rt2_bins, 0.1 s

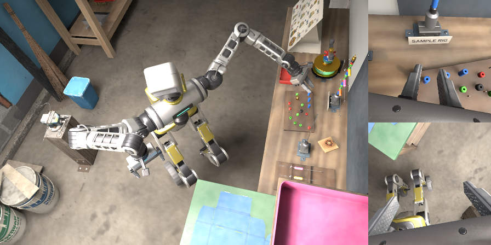R 298 -272 353, 0 0 -100, 0 -100 0, 110. L 312 665 75, 65 27 -71, 38 -92 0, 27. Base. Camera 863 -241 1388, -52 16 -84, 55 82 -19

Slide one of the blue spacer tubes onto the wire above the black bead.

0 128 128 128 128 128 128 0 128 128 126 128 128 128 191 128 128 128
